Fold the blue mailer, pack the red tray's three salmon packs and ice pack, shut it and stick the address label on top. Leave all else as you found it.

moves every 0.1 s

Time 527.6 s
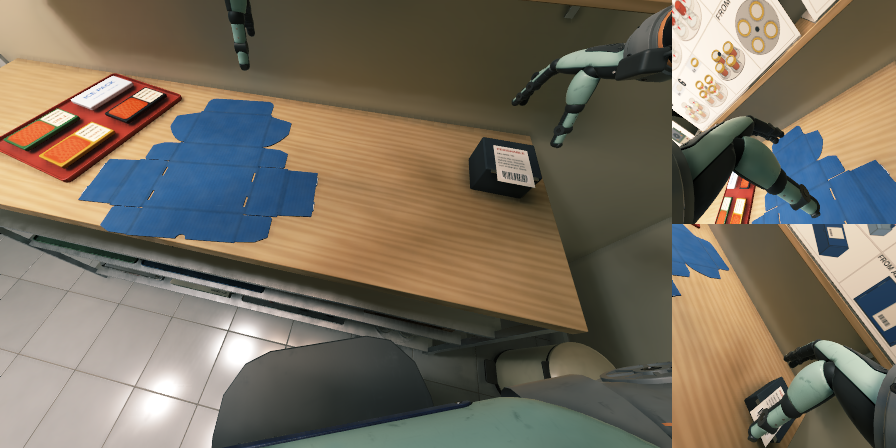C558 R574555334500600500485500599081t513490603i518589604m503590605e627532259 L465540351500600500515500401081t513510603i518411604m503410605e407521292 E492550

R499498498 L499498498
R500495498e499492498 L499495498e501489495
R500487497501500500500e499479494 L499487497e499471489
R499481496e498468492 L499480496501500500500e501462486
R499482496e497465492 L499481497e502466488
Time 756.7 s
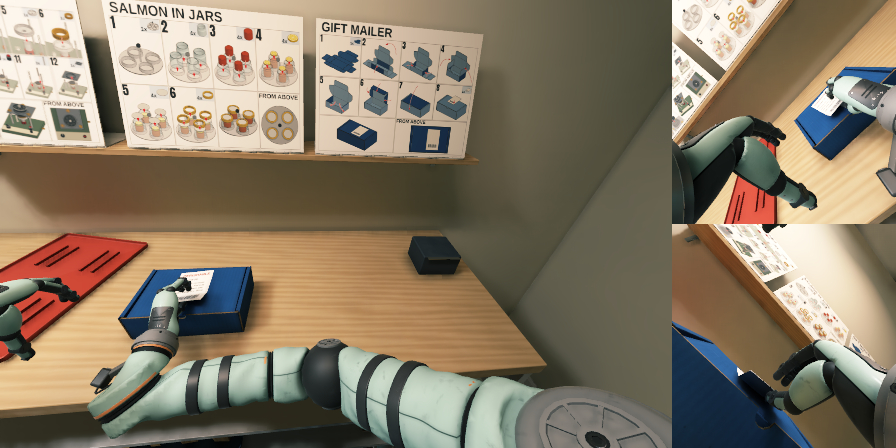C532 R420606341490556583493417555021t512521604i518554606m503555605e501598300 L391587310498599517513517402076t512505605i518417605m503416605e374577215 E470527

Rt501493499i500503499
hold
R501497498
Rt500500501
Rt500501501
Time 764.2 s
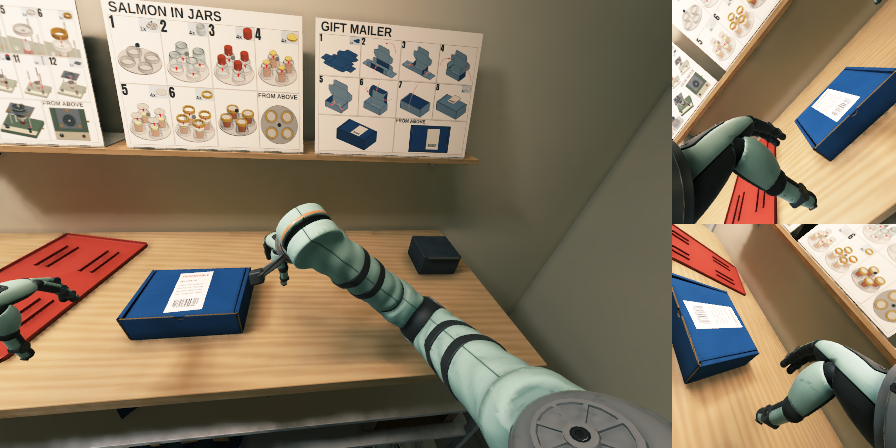C532 R471587345491598515449482584060t512503604i518576605m503576605e543595323 L391587310498599517513517402076t512505605i518417605m503416605e373576215 E470527

done
